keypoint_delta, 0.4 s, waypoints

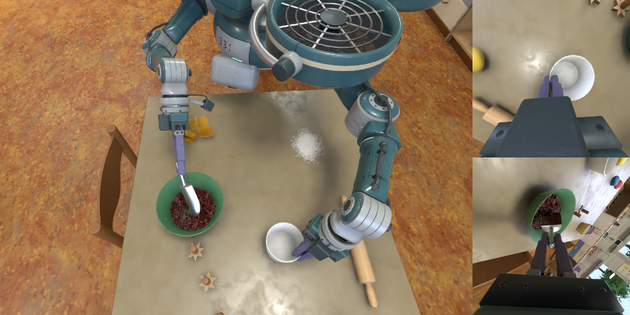R -140 551 289, 2 68 -73, 40 -68 -62, 14. L 142 612 99, -27 96 -10, -74 -13 66, 4. Camera 1249, 0 86 50, 100 0 0

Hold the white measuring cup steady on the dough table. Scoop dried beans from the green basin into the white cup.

R521498508505494494491514511 L500500500504500497497499503
